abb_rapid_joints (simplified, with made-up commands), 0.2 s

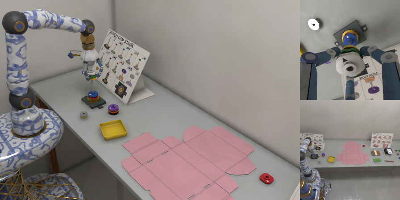R joints 3 1 4 111 0 68 -29, 414 -1 944, 0 -1 -100, 87 49 0, 47, tips 0 -31 147, 28 15 147, -28 17 147. Torso joints 384. Base. Camera -276 -1291 1719, 54 64 -54, 77 -63 2
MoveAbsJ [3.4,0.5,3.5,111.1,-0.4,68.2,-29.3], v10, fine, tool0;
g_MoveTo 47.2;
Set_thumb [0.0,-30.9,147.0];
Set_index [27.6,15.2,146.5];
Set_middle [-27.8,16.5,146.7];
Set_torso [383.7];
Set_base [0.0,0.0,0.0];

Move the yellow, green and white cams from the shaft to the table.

MoveAbsJ [3.0,0.3,3.7,108.0,-0.3,71.8,-28.8], v100, fine, tool0;
g_MoveTo 32.5;
Set_thumb [0.0,-22.5,144.6];
Set_index [19.1,9.9,143.5];
Set_middle [-19.6,11.6,144.0];
